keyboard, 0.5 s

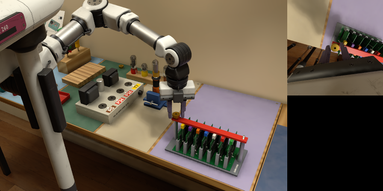R 87 625 824, 0 100 0, 100 0 3, 32. Base. Camera 751, -2 55 83, 100 4 0

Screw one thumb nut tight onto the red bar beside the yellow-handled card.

> d1 q20 x32
